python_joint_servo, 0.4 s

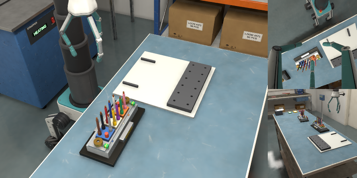R joints 39 79 -55 142 73 -88 27, 358 -321 218, 0 0 -100, 83 55 0, 89, tips 0 -51 199, 44 25 199, -44 25 199. Torso joints 511. Base. Camera 868 -935 754, -37 64 -67, 89 46 -5
arm.servo_j([0.685, 1.378, -0.956, 2.477, 1.270, -1.534, 0.469])
arm.gripper.move(0.089)
arm.move_thumb(0.000, -0.051, 0.199)
arm.move_index(0.044, 0.025, 0.199)
arm.move_middle(-0.044, 0.025, 0.199)
torso.move(0.511)
base.move(0.000, 0.000, 0.000)

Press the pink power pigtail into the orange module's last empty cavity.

finish()
